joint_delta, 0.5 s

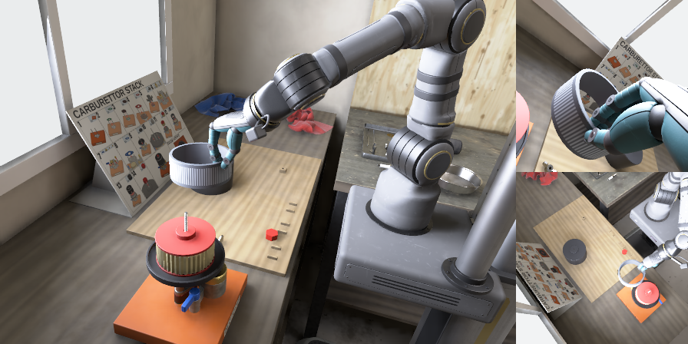R joints -39 2 9 110 -48 59 89, 414 224 1110, 11 -4 -99, 94 -33 11, 0, tips 14 35 104, 20 47 106, 8 46 106. Torso joints 586. Base. Camera 209 779 1430, 21 -84 -49, -95 -29 9

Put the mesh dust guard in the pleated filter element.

R427608560399457535543500t502520492i498489495m496487492 B500500500
